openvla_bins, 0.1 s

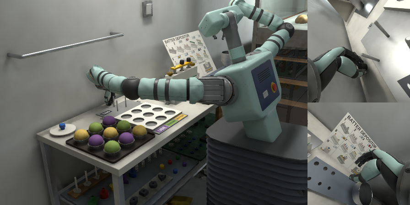R 379 -376 1800, 3 93 36, -74 -22 64, 35, tips 13 15 104, 20 63 105, 6 63 105. L -231 -3 1604, -12 89 44, -49 33 -81, 17, tips 13 -24 104, 20 -53 105, 6 -53 105. Base. Camera 592, -4 -93 -37

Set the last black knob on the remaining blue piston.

128 128 128 128 128 128 112 128 128 128 128 128 128 128 128 128 128 121 125 128 128 128 2 128 128 128 128 128 128 128 128 128 128 128 128
